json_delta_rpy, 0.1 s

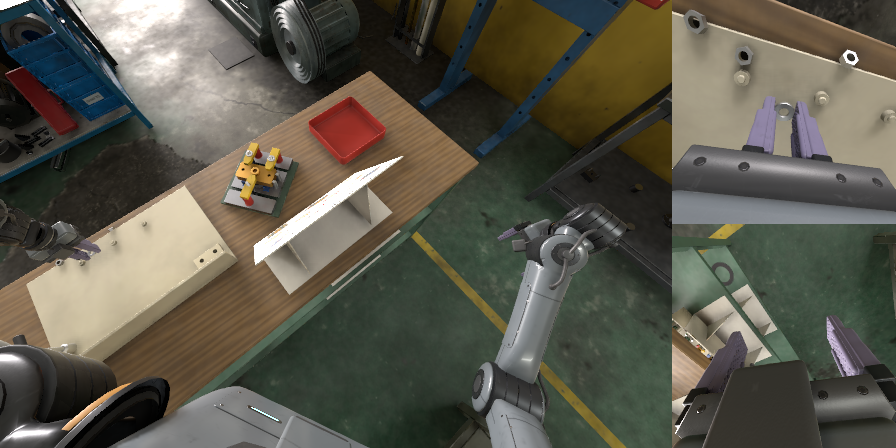R 542 -360 126, 0 0 -100, -74 -67 0, 94. L 128 764 53, 0 1 -100, 92 -40 0, 22. Base. Camera 212 20 777, 34 13 -93, 37 -93 0

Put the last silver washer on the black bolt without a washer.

{"left": {"position": {"x": 16.7, "y": -15.9, "z": 4.2}, "grip": 0.00}}
